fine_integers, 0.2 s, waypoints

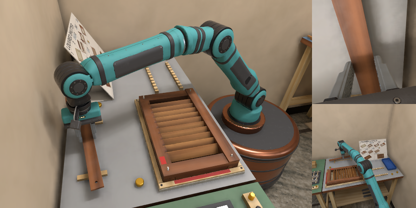R 931 413 50, 0 0 -100, 98 20 0, 35. Camera 794 966 607, -13 -77 -62, -99 16 2
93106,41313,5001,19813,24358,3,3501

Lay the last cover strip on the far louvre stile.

87800,40972,6458,20233,24009,-16,2542
